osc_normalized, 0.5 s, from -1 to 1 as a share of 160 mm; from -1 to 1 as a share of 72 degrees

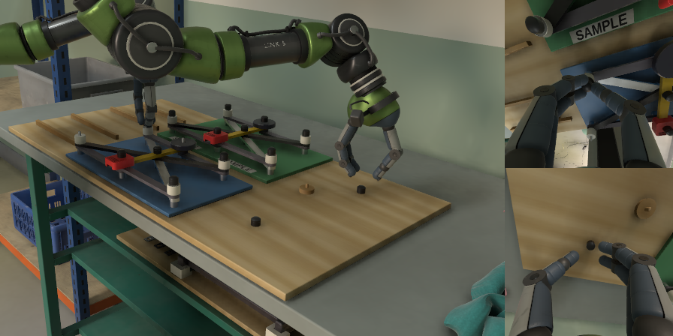R 651 -499 60, 0 1 -100, -32 95 1, 28, tips 0 -23 145, 12 22 146, -12 22 146. L 476 -57 79, 3 5 -100, -38 -92 -6, 4, tips 0 11 144, 12 -9 146, -12 -10 146. Base. Camera -161 -1029 429, 65 66 -37, 72 -69 4

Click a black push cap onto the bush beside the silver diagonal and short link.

[0.000, 0.000, 0.000, 0.000, 0.000, 0.000, 0.81, 0.000, 0.064, -0.021, 0.000, -0.053, -0.012, 0.000, -0.048, -0.013, 0.001, -0.001, -0.048, 0.000, 0.000, 0.000, 1.00, 0.000, 0.000, 0.000, 0.000, 0.000, 0.000, 0.000, 0.000, 0.000, 0.000, 0.000, 0.000]
